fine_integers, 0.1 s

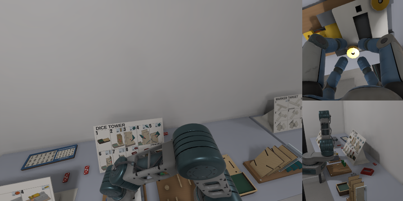R 132 349 88, 0 0 -100, -57 -82 0, 37, tips 0 -28 157, 27 0 158, 0 28 157, -28 0 157. Base. Camera 24 189 777, 78 23 -58, 29 -96 0
13197,34878,8764,29981,-9343,-39,3653,0,-2777,15749,2750,0,15775,0,2776,15719,-2779,0,15713,0,0,0

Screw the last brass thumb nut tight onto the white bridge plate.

13197,34887,8653,31049,-4672,-35,3627,0,-2769,15751,2702,0,15777,0,2705,15710,-2708,0,15704,0,1,0
